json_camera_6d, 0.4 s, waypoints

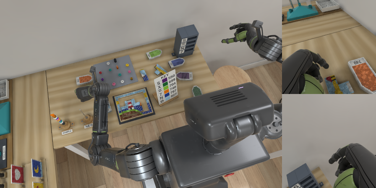R 386 -263 897, -61 -9 79, 55 -76 34, 47, tips 15 4 124, 15 89 126, 6 44 74, -10 40 66, -21 39 59. L -304 -22 1129, -9 -6 99, 97 -25 7, 51, tips 15 -2 124, 15 -92 125, 6 -43 75, -10 -40 66, -21 -39 60. Base. Camera 1044, -4 -43 -90
{"right": {"position": [0.386, -0.263, 0.897], "rotation": [-0.569, -0.638, -0.519, 0.549, -0.765, 0.338], "gripper": 0.047, "thumb": [0.015, 0.004, 0.124], "index": [0.015, 0.089, 0.126], "middle": [0.006, 0.044, 0.074], "ring": [-0.010, 0.040, 0.066], "little": [-0.021, 0.039, 0.059]}, "left": {"position": [-0.304, -0.022, 1.129], "rotation": [-0.244, -0.966, -0.084, 0.966, -0.250, 0.069], "gripper": 0.051, "thumb": [0.015, -0.002, 0.124], "index": [0.015, -0.092, 0.125], "middle": [0.006, -0.043, 0.075], "ring": [-0.010, -0.040, 0.066], "little": [-0.021, -0.039, 0.060]}, "base": [0.000, 0.000, 0.000]}

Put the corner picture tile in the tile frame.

{"right": {"position": [0.386, -0.263, 0.897], "rotation": [-0.569, -0.637, -0.519, 0.549, -0.765, 0.338], "gripper": 0.047, "thumb": [0.015, 0.004, 0.124], "index": [0.015, 0.089, 0.126], "middle": [0.006, 0.044, 0.074], "ring": [-0.010, 0.040, 0.066], "little": [-0.021, 0.039, 0.059]}, "left": {"position": [-0.306, -0.012, 1.163], "rotation": [-0.251, -0.964, -0.086, 0.964, -0.257, 0.073], "gripper": 0.051, "thumb": [0.015, -0.001, 0.125], "index": [0.015, -0.092, 0.125], "middle": [0.006, -0.044, 0.074], "ring": [-0.010, -0.040, 0.066], "little": [-0.021, -0.039, 0.060]}, "base": [0.000, 0.000, 0.000]}
